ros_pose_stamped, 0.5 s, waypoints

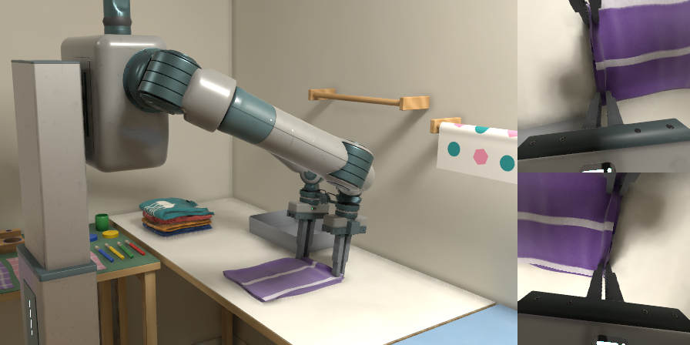R 630 -141 18, -14 0 -99, 99 0 -14, 7. L 630 25 21, -14 -1 -99, -99 0 14, 12. Base. Camera -432 -1321 631, 54 82 -20, 83 -55 1
right_pose: {position: {x: 0.6298, y: -0.1408, z: 0.0184}, orientation: {x: -0.706, y: -0.705, z: 0.049, w: 0.048}}
right_gripper: {position: 0.0068}
left_pose: {position: {x: 0.6298, y: 0.0247, z: 0.0207}, orientation: {x: 0.705, y: -0.706, z: -0.046, w: 0.055}}
left_gripper: {position: 0.0118}
base: {forward: 0.0000, left: 0.0000, turn_left: 0.000}

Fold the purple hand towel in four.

right_pose: {position: {x: 0.6262, y: -0.1413, z: 0.0157}, orientation: {x: -0.704, y: -0.707, z: 0.049, w: 0.048}}
right_gripper: {position: 0.0041}
left_pose: {position: {x: 0.6276, y: 0.0249, z: 0.0179}, orientation: {x: 0.705, y: -0.706, z: -0.048, w: 0.051}}
left_gripper: {position: 0.0057}
